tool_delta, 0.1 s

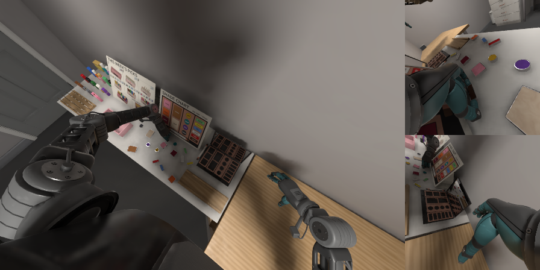R 317 633 -10, -1 100 1, -18 -1 98, 96, tips 15 -12 123, 21 106 124, 4 106 125, -13 107 122. L -264 900 340, 0 100 -1, -58 1 81, 24, tips 16 -20 106, 16 -74 107, 6 -44 74, -10 -40 66. Base. Head 35 69. Camera 897, 0 93 36, 100 0 0

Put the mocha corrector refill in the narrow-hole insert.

R500500500t500500500i500500500r500500500 L500500500500500500496t500497500i500505499m500500498r500500498 B500500500
